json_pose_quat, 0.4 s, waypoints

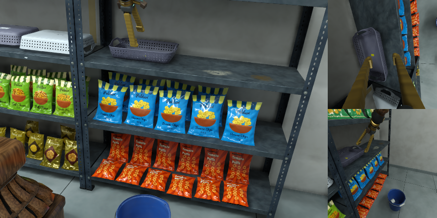R 726 -465 1078, 59 -4 -80, -80 6 -60, 85. Camera -716 -915 1365, 89 17 -42, 22 -97 6
{"arm": {"position": [0.726, -0.465, 1.078], "rotation": [0.213, -0.646, 0.696, -0.230], "gripper": 0.085}}

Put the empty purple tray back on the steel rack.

{"arm": {"position": [0.674, -0.465, 1.102], "rotation": [0.211, -0.647, 0.697, -0.226], "gripper": 0.100}}
